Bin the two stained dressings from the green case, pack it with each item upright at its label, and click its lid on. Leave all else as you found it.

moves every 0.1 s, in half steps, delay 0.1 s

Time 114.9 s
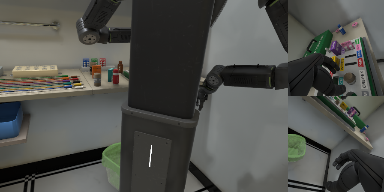C519 R570581460500600500491500600038t513514604i520565605m506565605r492534555l482533550e621515383 L512550531501600495453496412036t512485605i520437606m505436605r492467556l482467550e435506476

L390484555503462501500
L389488557503462501500
L389488557503462501500
L389488557501462502500
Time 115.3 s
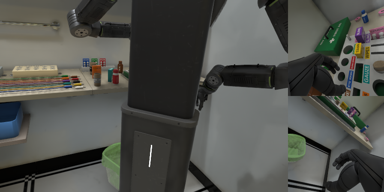C519 R570581461500600500491500600038t513514604i520565605m506565605r492534555l482533550e621515384 L493547541501600496474497403036t512485605i520437606m505436605r492467556l482467550e427499474

L389490556501464504500
L389490556503464503500
L389490556503464503500
L389488556503462503500
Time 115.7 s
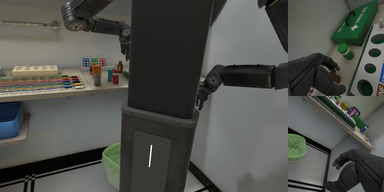C519 R570581461500600500491500600038t513514604i520565605m506565605r492534555l482533550e621515384 L473546551501600497497497400036t512485605i520437606m505436605r492467556l482467550e421492473

L389488556501462504500
L390488555501462502500e495482510
L390488555503462501500
L389488556503462503500
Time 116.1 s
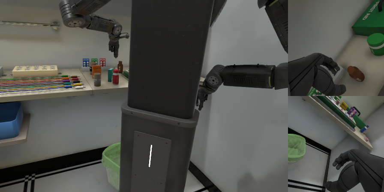C519 R570581461500600500491500600038t513514604i520565605m506565605r492534555l482533550e621515384 L453544562501600498520498402036t512485605i520437606m505436605r492467556l482467550e420489474

L394490553503464503500
L403490548503468503500
L428492536501476504500
L460494519501486502500
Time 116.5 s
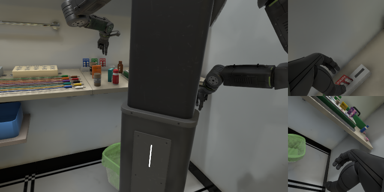C519 R570581461500600500491500600038t513514604i520565605m506565605r492534555l482533550e621515384 L434542571501600499540499408036t512485605i520437606m505436605r492467556l482467550e421488477

L487498505501494502500
hold
L501498497
hold
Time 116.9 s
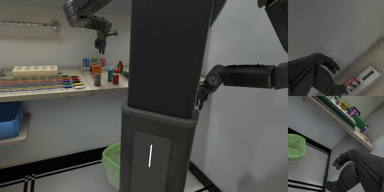C519 R570581461500600500491500600038t513514604i520565605m506565605r492534555l482533550e621515383 L430542573500600499544500410036t512485605i520437606m505436605r492467556l482467550e422488479

hold
hold
L504496499
hold
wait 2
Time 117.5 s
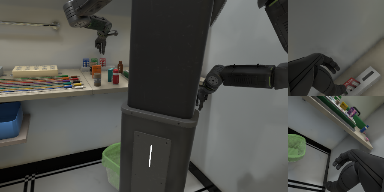C519 R570581461500600500491500600038t513514604i520565605m506565605r492534555l482533550e621515383 L431542573500600500544500410036t512485605i520437606m505436605r492467556l482467550e423489479

L501498497t500496500i500505500m500503500
Lt500494500i500507500m500505500
Li500507500m500505500
Lt500495500i500507500m500505500
Lt500496500i500507500m500505500
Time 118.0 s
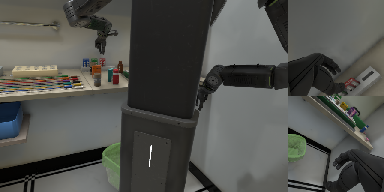C519 R570581461500600500491500600038t513514604i520565605m506565605r492534555l482533550e621515383 L431542573500600500544500410024t512479605i520444606m505441605r492467556l482467550e423489479

Lt500496500i500507499m500505500
Lt500496500i500507499m500505500
Lt500495500i500507500m500505500
Lt500495500m500505500
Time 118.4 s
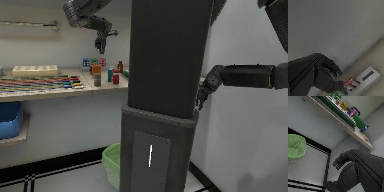C519 R570581461500600500491500600038t513514604i520565605m506565605r492534555l482533550e621515383 L431542573500600500544500410012t513475605i520452605m505447605r492467556l482467550e423489479

Lt500495500i499505500m500506500
Lt500495500m500506500
Lt500495500m500506500
L501502497t500495500m500505500
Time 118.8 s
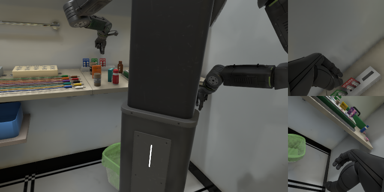C519 R570581461500600500491500600038t513514604i520565605m506565605r492534555l482533550e621515383 L431542573500600500544500410000t513469605i520457606m505454606r492467556l482467550e423489479

L501518497i500501499m500501499
L502540495t500494498i499503499m500503498r500500499l500500499
L502552495t501490496i499505498m499505497r500500498l500500498
L502554495502500499500t501492496m499505498r500500497
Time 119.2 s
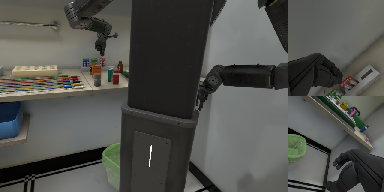C519 R570581461500600500491500600038t513514604i520565605m506565605r492534555l482533550e621515383 L431547573500600499544500410000t513465604i520458606m505457605r492467555l482467550e423490479

L501536497t500497499i500503499m500502500l500500498
Lt501495498i499505498r500500498l500500498
Lt501493498i499506498m500502500r500499498
Ll500500498
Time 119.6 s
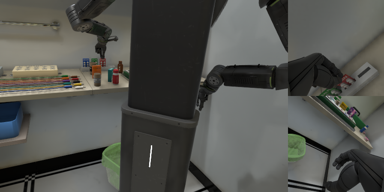C519 R570581460500600500491500600038t513514604i520565605m506565605r492534555l482533550e621515384 L431550572500600501544501410000t512465604i520460605m505459604r492467552l482467547e425493479

hold
Lr499499499
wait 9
L499514498
L499490498
L501460497498502501500
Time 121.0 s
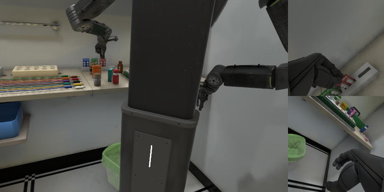C519 R570581460500600500491500600038t513514604i520565605m506565605r492534555l482533550e621515384 L431550573500600501544501410000t512466604i521461604m505460604r491465550l482467545e425493479

L505424496502512499500
L512398491506522500500i498501500
L530400482508534499500t501492497m500503498r500500499l500499500e452428482
L548418473507540502500t501491497i498502499l500499499
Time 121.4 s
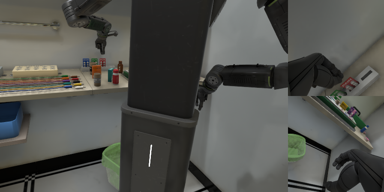C519 R570581461500600500491500600038t513514604i520565605m506565605r492534555l482533550e621515384 L431540573500600502539502408000t512465604i521461605m505459605r491465550l482467545e420487477

L573444466505544502500t502488495i498504498m500504497r500499498
L591466459503546503500t502488496m500504498l501499498
L607482450504546505500r500499498
L617494447504546505500t501496499i500499500m500501500r500499498l500499498
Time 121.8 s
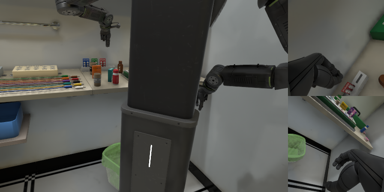C519 R570581460500600500491500600038t513514604i520565605m506565605r492534555l482533550e621515384 L442529568499600506514506401000t512465604i519461604m505459604r491464549l482465544e414476474

L622500443504546505500r500501500l500501500
L622502443502546506500t501497499i501499501m499500500r500501502l500501502
L622502443502546506500r500501503l501501503
L622504443502546506500
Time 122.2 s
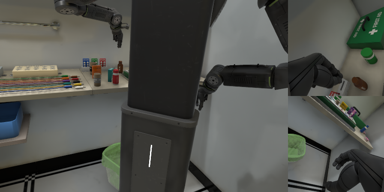C519 R570581461500600500491500600038t513514604i520565605m506565605r492534555l482533550e621515384 L463528559497600509486508401000t512465604i519460605m505458605r491465548l482466544e414477473

L624504444502546506500m500501499
L624502444505546507500m500502499
L624502444504546505500t500497499
L622502443504546505500
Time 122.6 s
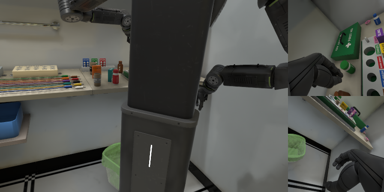C519 R570581461500600500491500600038t513514604i520565605m506565605r492534555l482533550e621515384 L484529550495599511460508409000t512465604i520459605m505458605r491465551l482466546e419485476

L622502443502544506500i499502499
L620502443503544507500
L618506444503546507500
L613510448503546507500
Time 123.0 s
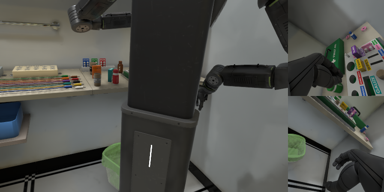C519 R570581461500600500491500600038t513514604i520565605m506565605r492534555l482533550e621515384 L506530540495599514436508424000t512465604i520459605m505458605r491465551l482466546e428495480

L600524453500546506500
L584536461498542507500
L556550472497536508500
L532556483497530508500
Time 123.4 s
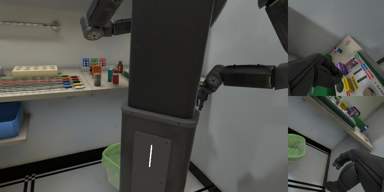C519 R570581460500600500491500600038t513514604i520565605m506565605r492534555l482533550e621515383 L524534532494598517417504444000t512465604i520459605m505458605r491465551l482466546e439502485

L514542491
L505520496499508503500
hold
hold
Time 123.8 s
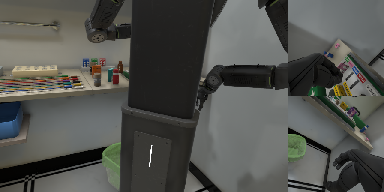C519 R570581461500600500491500600038t513514604i520565605m506565605r492534555l482533550e621515383 L529541530492598516410500456000t512465604i520459605m505458605r491465551l482466546e442504486

hold
hold
hold
L478500509499490498500t500498499i499500500m500500499r500500501
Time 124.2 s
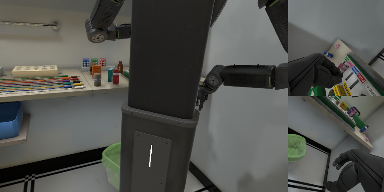C519 R570581460500600500491500600038t513514604i520565605m506565605r492534555l482533550e621515383 L529541530492598516410500456000t512465604i520459605m505458605r491465551l482466546e442504486

L455500517499480498500t500506500i501493501m501493500r500500502l501501502
L430500529499468496500t500514501i502486501m501485501r500500503l500501503
L416500537499462496500t500516501i502485501m500484501r500500502l500501503
L406500540498458494500i499488499r500500502
